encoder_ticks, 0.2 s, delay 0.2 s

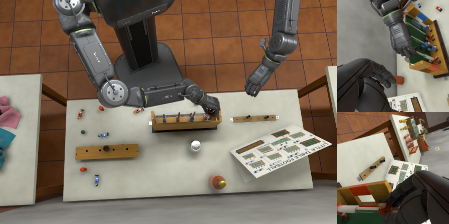R joints 73 4 -108 82 31 -41 28, 508 144 860, 42 -11 -90, 27 96 1, 10, tips 10 26 104, 18 48 106, 3 50 106, -10 42 101, -23 44 92. L joints 103 77 -118 105 113 -38 -69, 502 320 989, 33 9 -94, -26 97 0, 50, tips 12 -8 104, 17 -71 105, 4 -71 105, -10 -71 102, -23 -73 92. Torso joints 773. Base. Camera 658 -115 1946, -20 8 -98, 39 92 0
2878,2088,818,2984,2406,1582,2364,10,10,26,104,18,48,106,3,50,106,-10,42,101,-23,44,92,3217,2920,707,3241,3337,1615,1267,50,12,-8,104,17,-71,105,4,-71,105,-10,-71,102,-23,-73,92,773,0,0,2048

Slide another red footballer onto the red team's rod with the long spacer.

2760,2108,814,3011,1971,1519,2484,0,12,37,102,17,39,103,3,48,105,-10,43,102,-23,44,92,3217,2920,707,3240,3338,1614,1268,51,13,-7,104,17,-71,105,4,-71,105,-10,-71,102,-23,-72,92,773,0,0,2048
